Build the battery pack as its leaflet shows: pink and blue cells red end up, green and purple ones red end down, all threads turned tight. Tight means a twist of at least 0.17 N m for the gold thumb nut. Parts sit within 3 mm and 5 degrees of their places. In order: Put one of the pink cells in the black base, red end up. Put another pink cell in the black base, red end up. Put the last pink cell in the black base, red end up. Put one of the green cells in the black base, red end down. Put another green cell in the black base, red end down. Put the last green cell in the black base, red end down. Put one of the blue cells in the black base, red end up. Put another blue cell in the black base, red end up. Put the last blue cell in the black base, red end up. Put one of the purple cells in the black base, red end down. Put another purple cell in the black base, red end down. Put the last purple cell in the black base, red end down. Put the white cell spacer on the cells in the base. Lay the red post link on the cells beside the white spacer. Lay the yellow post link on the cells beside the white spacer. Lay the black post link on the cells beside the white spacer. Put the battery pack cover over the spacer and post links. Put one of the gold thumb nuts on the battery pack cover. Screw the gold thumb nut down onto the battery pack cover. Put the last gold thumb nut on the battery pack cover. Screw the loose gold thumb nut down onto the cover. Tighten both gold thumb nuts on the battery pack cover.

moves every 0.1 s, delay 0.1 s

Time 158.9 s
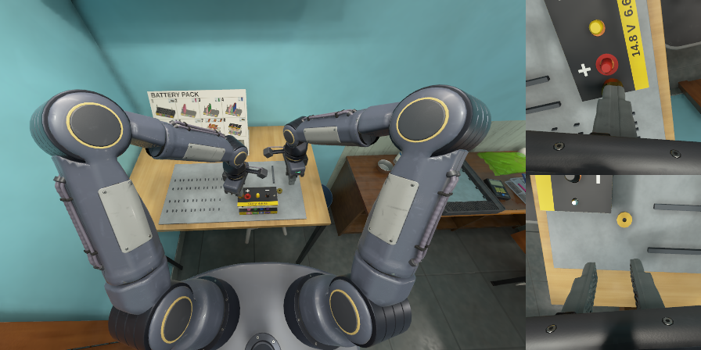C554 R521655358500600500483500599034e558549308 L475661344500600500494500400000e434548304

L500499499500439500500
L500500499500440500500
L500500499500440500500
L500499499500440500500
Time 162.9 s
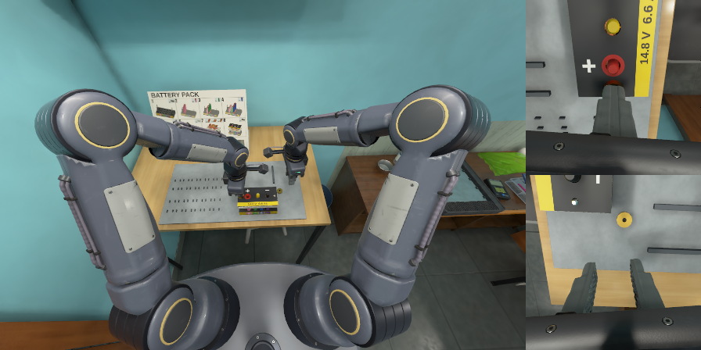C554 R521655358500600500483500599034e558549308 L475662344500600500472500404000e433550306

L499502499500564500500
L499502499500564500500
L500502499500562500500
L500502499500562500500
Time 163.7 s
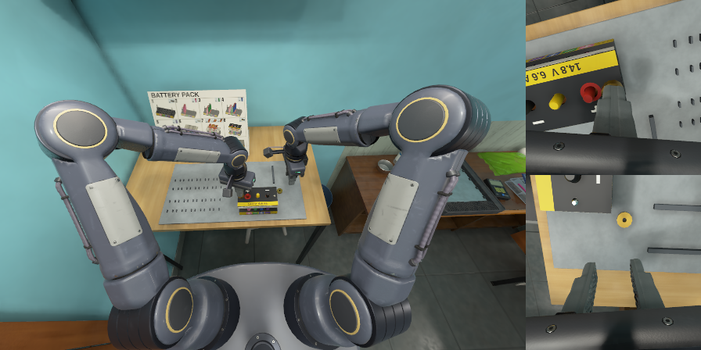C554 R521656358500600500483500599034e558549308 L475662345500600500412500547000e419559311

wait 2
L500502498500501500500
hold
L500499499
L500497499500497500500
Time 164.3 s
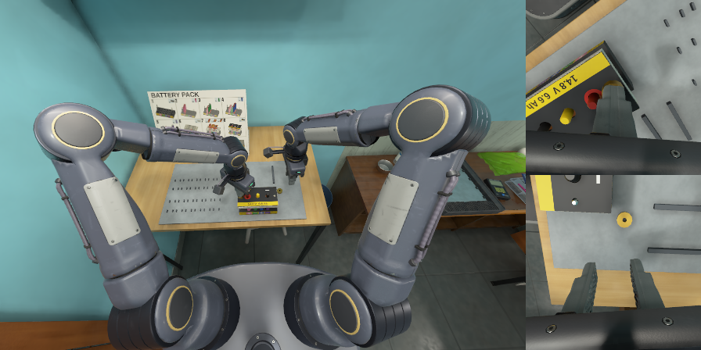C554 R521655358500600500483500599034e558549308 L475662344500600500419500558000e419560312

L500497499500476500500
L500498499500453500500
L500498500500441500500
L500498500501438500500
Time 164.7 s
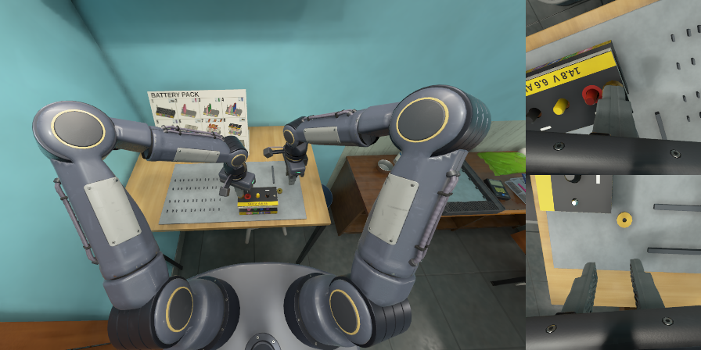C554 R521655358500600500483500599034e558549308 L475662344500600500400500506000e422556310

L500499499501438500500
L500500499500439500500
L500499499500439500500
L500499499500439500500
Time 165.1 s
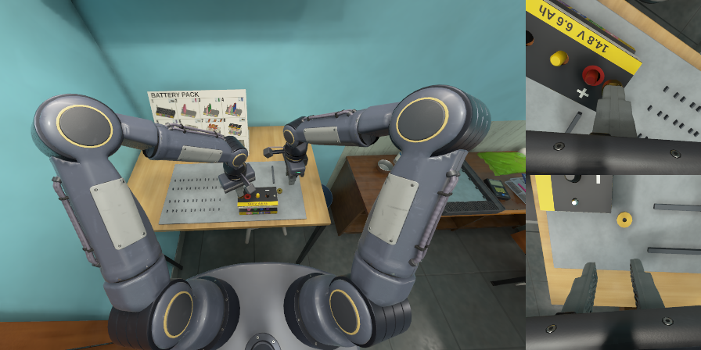C554 R521655358500600500483500599034e558549308 L475662344500600500426500433000e429551307

L500499499500439500500
L500500499500440500500
L500500499500439500500
L500499499500439500500
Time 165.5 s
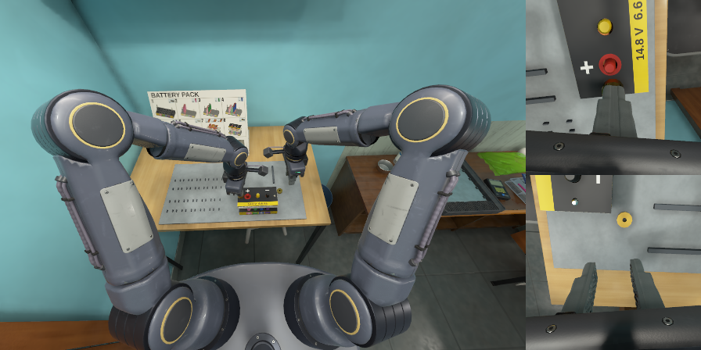C554 R521655358500600500483500599034e558549308 L475662344500600500506500400000e436548304

L500499499500439500500
L500499499500439500500
L500500499500438500500
L500500499500438500500
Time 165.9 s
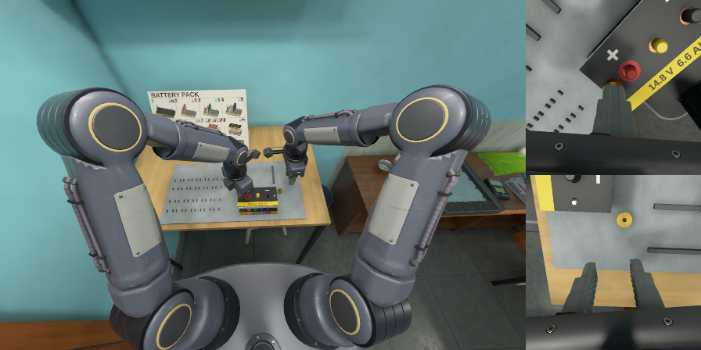C554 R521655358500600500483500599034e558549308 L475662344500600500588500452000e444545301

L500500499500439500500
L500499499500440500500
L499499499500439500500
L500499499500438500500
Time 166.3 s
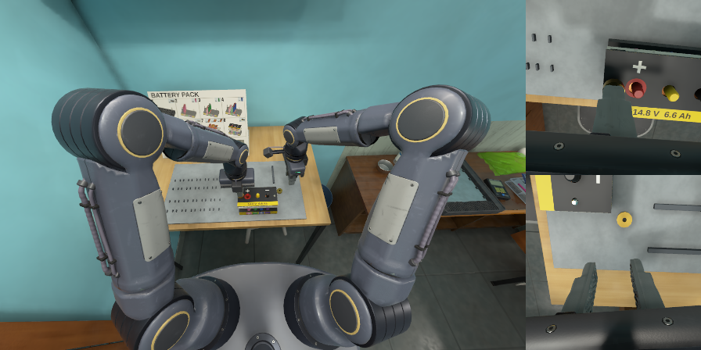C554 R521655358500600500483500599034e558549308 L475662344500600500592500539000e453543298

L500500499500440500500
L500500499500438500500
L500499499500438500500
L500499499501439500500
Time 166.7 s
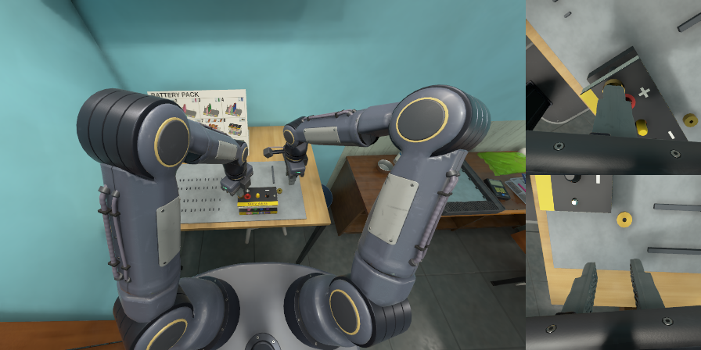C554 R521655358500600500483500599034e558549308 L475662344500600500538500592000e463543295

L499499499501439500500
L499500499500438500500
L500500499500440500500
L500500499500444500500
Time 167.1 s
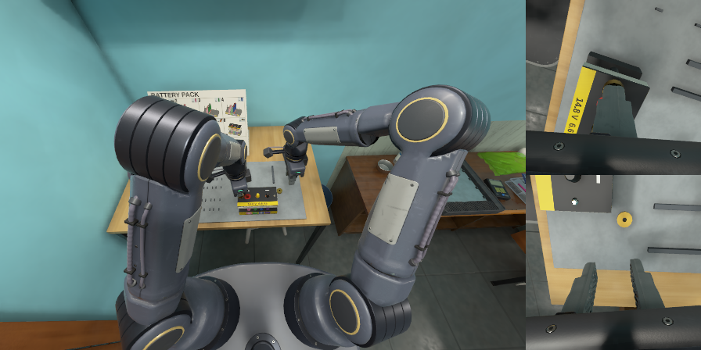C554 R521655358500600500483500599034e558549308 L475662344500600500451500587000e474545291

L500502499500465500500
L500505499500491500500
L499504499500523500500
L499502499500548500500
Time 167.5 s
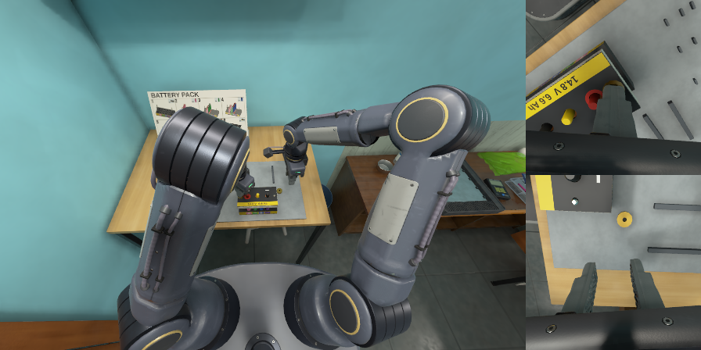C554 R521655358500600500483500599034e558549308 L475662345500600500422500563000e476546291

L499502499500560500500
L499502499500563500500
L499502499500562500500
L499502499500562500500
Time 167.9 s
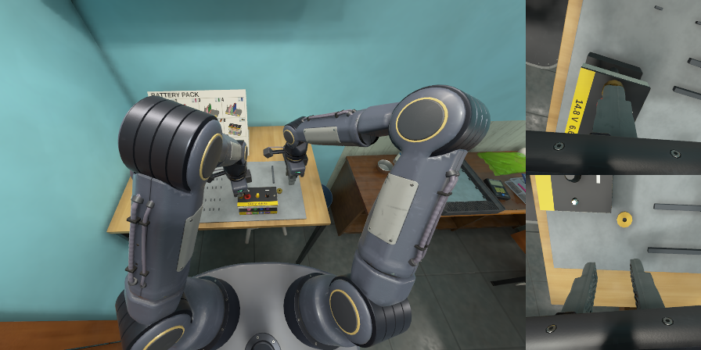C554 R521656358500600500483500599034e558549308 L475662345500600500506500600000e466544295

L499503498500563500500
L499503498500563500500
L499502498500563500500
L499502499500562500500
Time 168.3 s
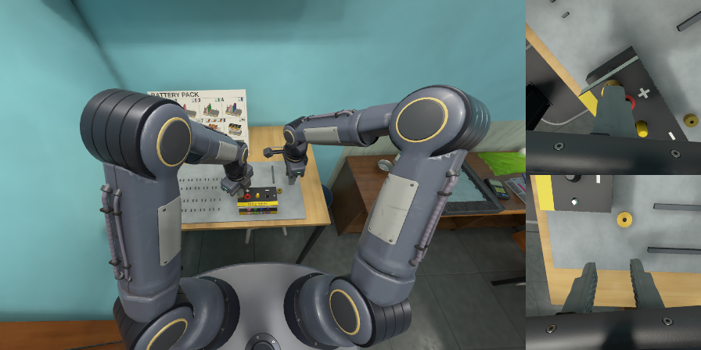C554 R521656358500600500483500599034e558549308 L475662345500600500583500556000e455544298

L499502499500562500500
L499502499500564500500
L499503499500564500500
L499503499500563500500
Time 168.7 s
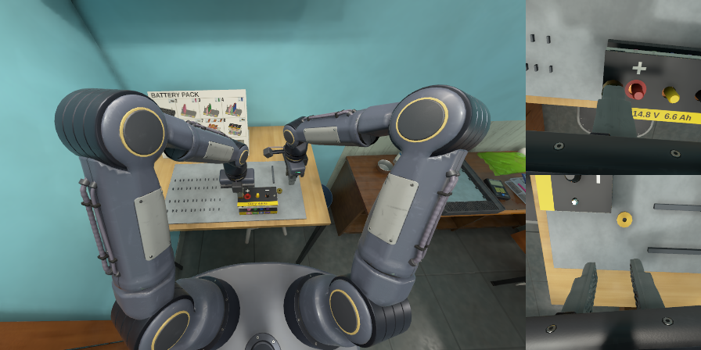C554 R521655358500600500483500599034e558549308 L475662345500600500598500482000e446545301

L499502499500562500500
L499502499500564500500
L499502499500563500500
L500503499500563500500
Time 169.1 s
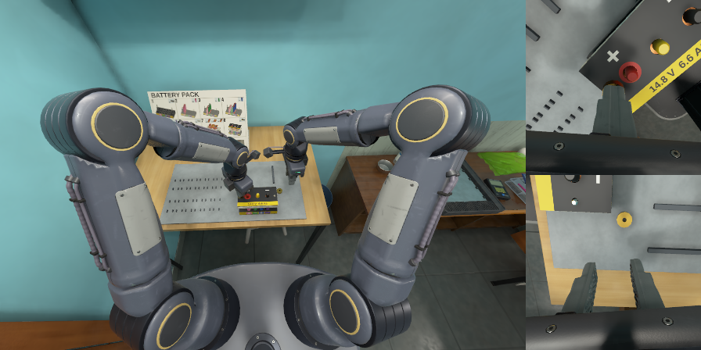C554 R521656358500600500483500599034e558549308 L475663345500600500537500407000e437548304

L500503498500563500500
L500503498500563500500
L499503498500562500500
L499503498500564500500
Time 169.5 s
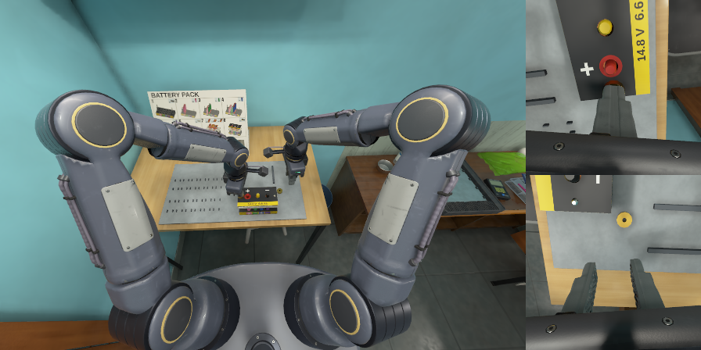C554 R521656358500600500483500599034e558549308 L475663345500600500450500413000e430551307

L499503499500562500500
L499503499500562500500
L499503499500563500500
L500503499500563500500
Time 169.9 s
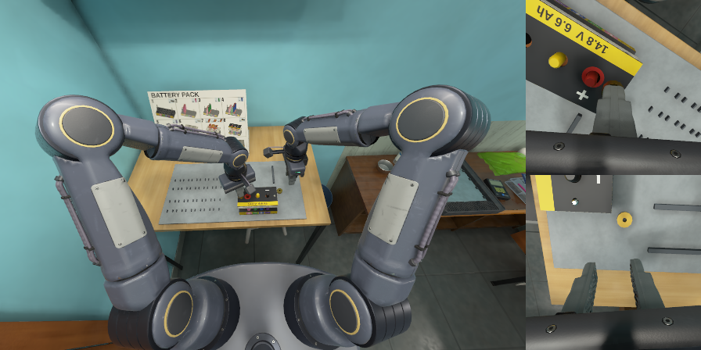C554 R521655358500600500483500599034e558549308 L475663345500600500404500473000e423556310

L500503499500563500500
L500503499500558500500
L500503499500537500500
L500503499500516500500
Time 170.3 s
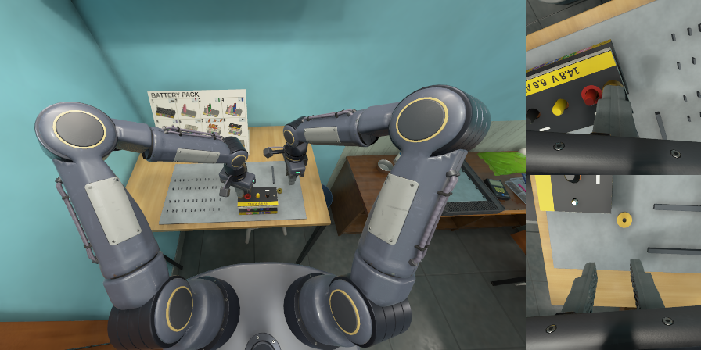C554 R521655358500600500483500599034e558549308 L475663345500600500417500556000e418560312

hold
hold
L500500499
L500497499500497500500
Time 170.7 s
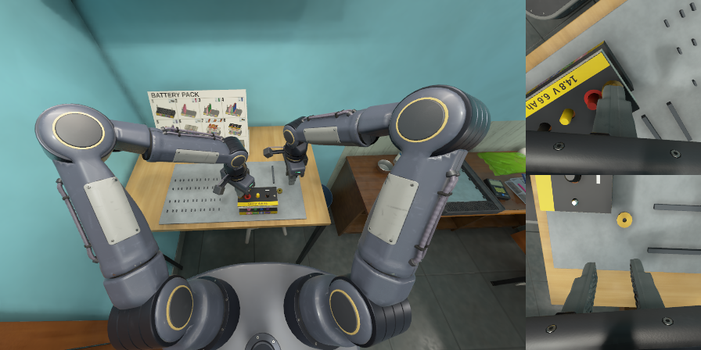C554 R521656358500600500483500599034e558549308 L475663344500600500419500558000e418561312

L500497499500477500500
L500497499501455500500
L500498499501443500500
L500499499500442500500
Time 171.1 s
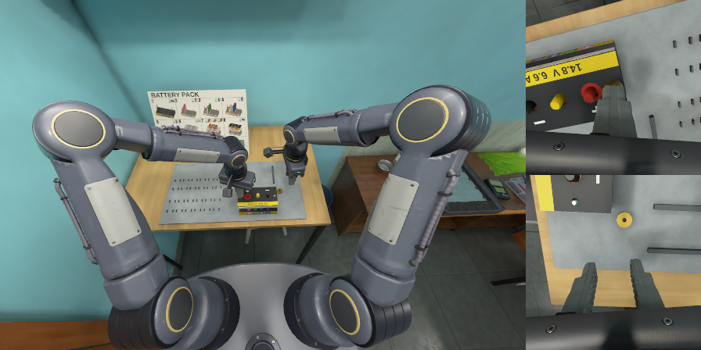C554 R521655358500600500483500599034e558549308 L475662344500600500400500507000e422557310

L500499500500441500500
L500499500500441500500
L500499499500440500500
L500500499500441500500
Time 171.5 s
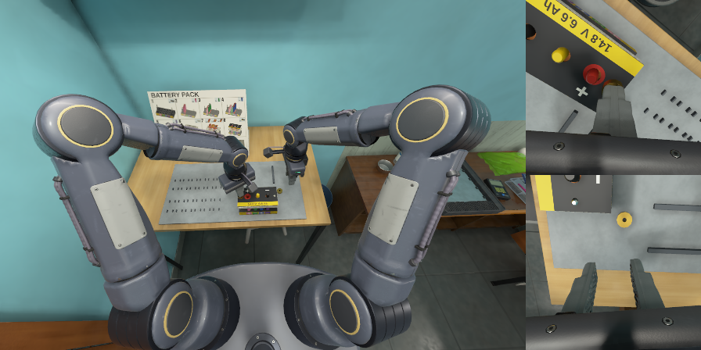C554 R521655358500600500483500599034e558549308 L475662344500600500438500421000e428552307

L500500499500441500500
L500499499500441500500
L500499499500441500500
L500499499500441501500
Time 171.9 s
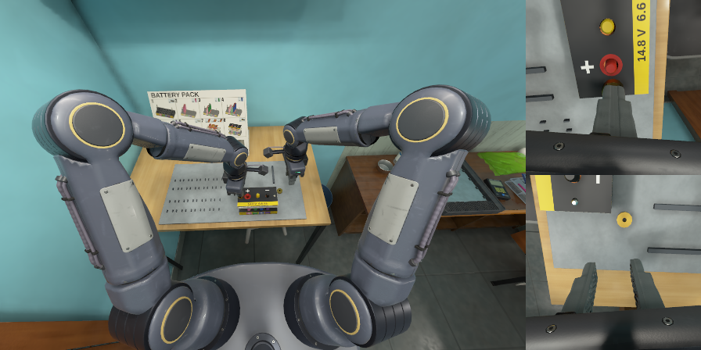C554 R521655358500600500483500599034e558549308 L475662344500600500509500400000e434549305

L500500499500441500500
L500500499500440500500
L499499499500440500500
L500499499500441500500
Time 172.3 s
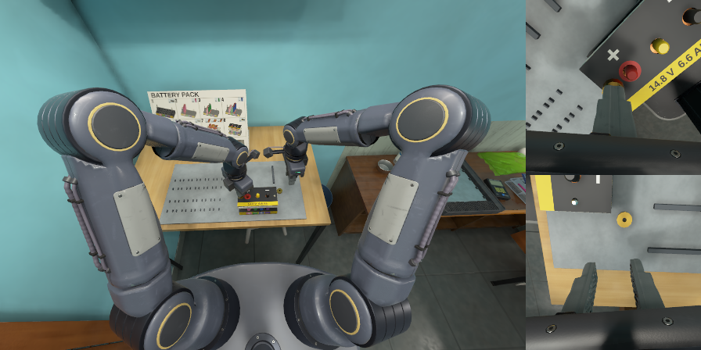C554 R521655358500600500483500599034e558549308 L475662344500600500582500442000e442546302

L500499499500441500500
L500500499500440500500
L500500499500441500500
L500500499500441500500
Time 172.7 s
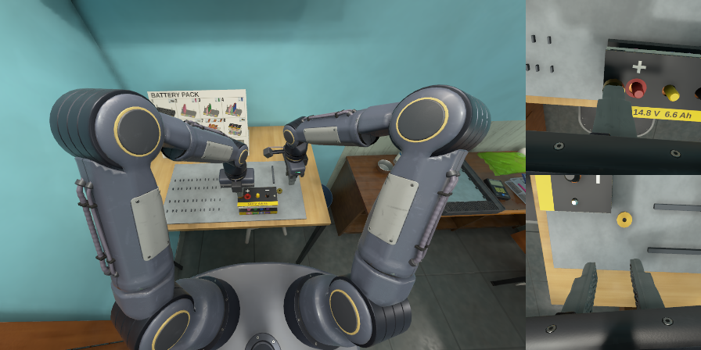C554 R521655358500600500483500599034e558549308 L475662344500600500597500526000e450544299

L500499499500441500500
L500499499500441500500
L500499499500441500500
L499500499500441500500
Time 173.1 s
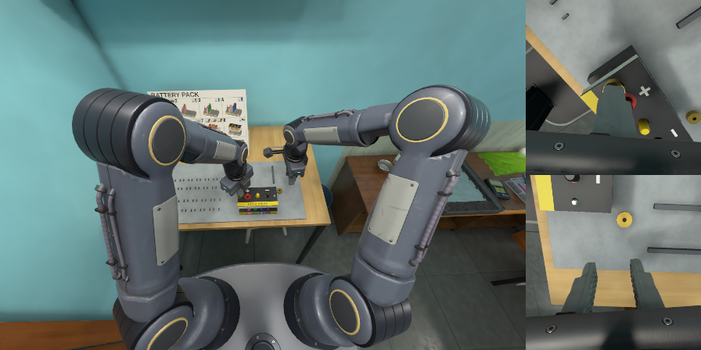C554 R521655358500600500483500599034e558549308 L475662344500600500543500590000e460543296

L499500499500442500500
L500500499500441501500
L500499499500442501500
L500499499501442500500
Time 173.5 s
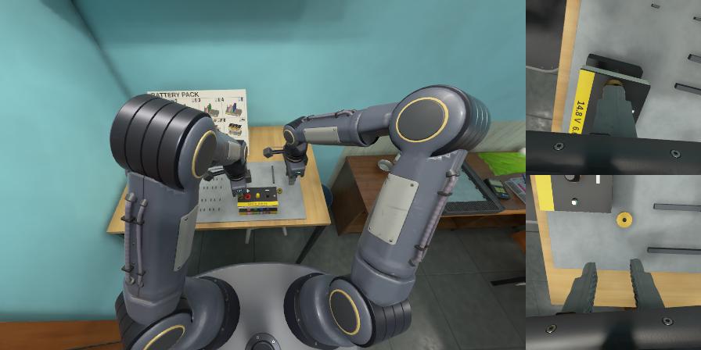C554 R521655358500600500483500599034e558549308 L475662344500600500459500591000e471545292

L500499499501442500500
L500500499500445500500
L500503499500466500500
L499505499500492500500
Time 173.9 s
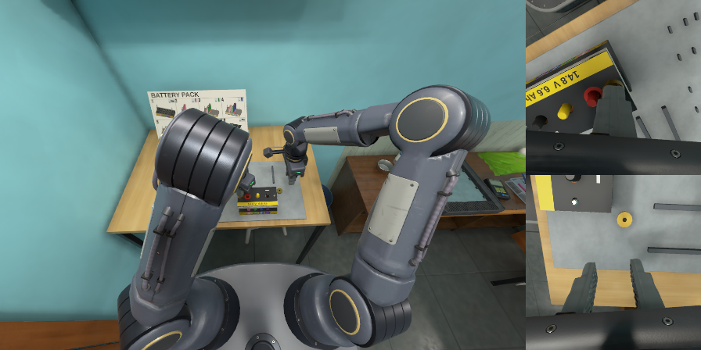C554 R521655358500600500483500599034e558549308 L475663344500600500408500540000e480547290

L499504499500523500500
L499503499500548500500
L499503499500560500500
L499503499500562500500
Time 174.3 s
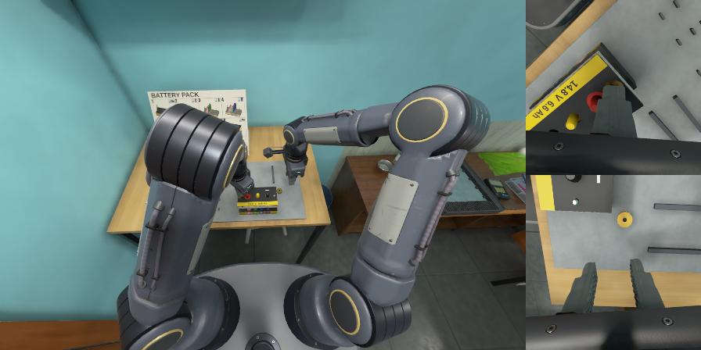C554 R521656358500600500483500599034e558549308 L475663345500600500443500582000e473545292

L499503499500562500500
L499503499500562500500
L499503499500564500500
L499503499500563500500
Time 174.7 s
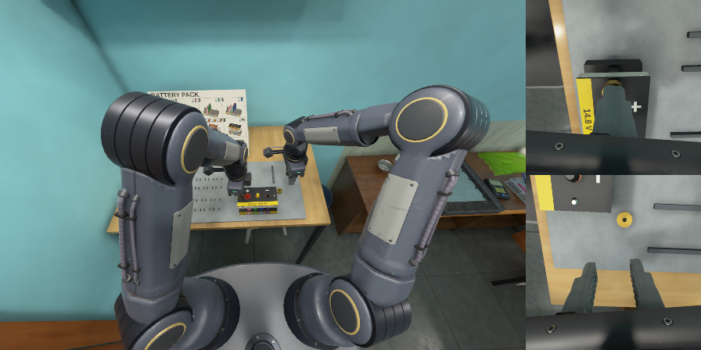C554 R521656358500600500483500599034e558549308 L475663345500600500539500592000e462544296

L499503499500564500500
L499503499500562500500
L499503499500564500500
L499503499500562500500
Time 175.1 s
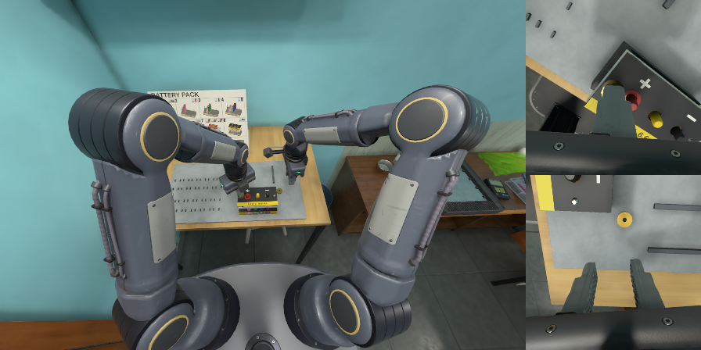C554 R521656358500600500483500599034e558549308 L475663345500600500592500538000e452544299

L499503499500564500500
L499503499500562500500
L499503499500563500500
L499504499500564500500
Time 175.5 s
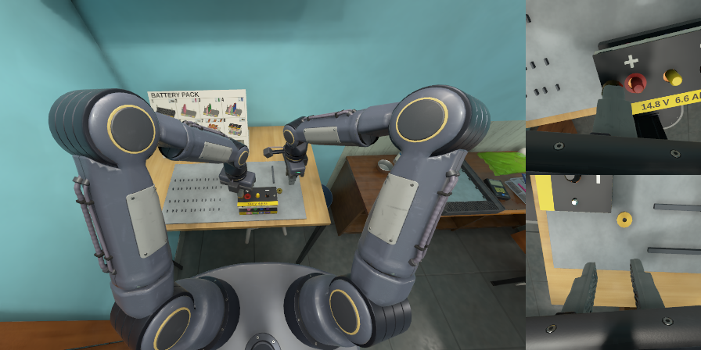C554 R521656358500600500483500599034e558549308 L475663345500600500587500451000e443546302

L499504499500563500500
L499504499500563500500
L499504499500563500500
L499504499500563500500
